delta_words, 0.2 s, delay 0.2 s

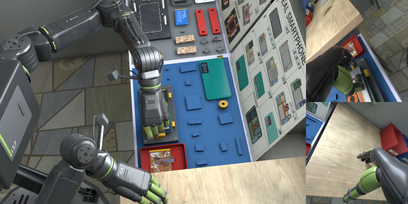R -136 1089 565, 0 100 0, 98 0 -21, 96, tips 15 -12 123, 21 106 124, 4 106 125, -13 107 122, -28 104 102. L -121 1238 854, 0 100 5, -8 -5 100, 12, tips 18 -27 106, 18 -66 108, 7 -43 74, -10 -40 66, -21 -39 59. Base. Camera 1264, -7 79 61, 100 9 0

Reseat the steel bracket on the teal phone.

R right 0 tipaway 0 L right 11 up 8 near 16 tipnear 5 open 1t500500500i499500501m500500500r500500500l501500499 B500500500
